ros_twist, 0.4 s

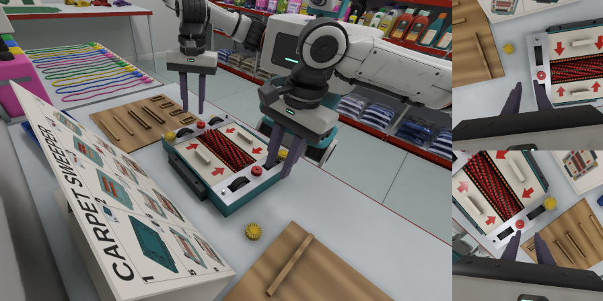R 430 -185 103, 1 0 -100, 59 -80 0, 36. L 471 137 104, -1 0 -100, -18 -98 0, 32. Base. Camera 821 239 428, -62 -45 -65, -64 77 8

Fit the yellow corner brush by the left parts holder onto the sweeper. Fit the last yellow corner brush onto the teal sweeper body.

right_twist: {linear: {x: -0.215, y: -0.028, z: -0.018}, angular: {x: -0.01, y: -0.01, z: 1.42}}
right_gripper: {position: 0.046}
left_twist: {linear: {x: 0.206, y: 0.054, z: -0.016}, angular: {x: -0.01, y: 0.00, z: 0.00}}
left_gripper: {position: 0.046}
cmd_vel: {linear: {x: 0.000, y: 0.000}, angular: {z: 0.000}}
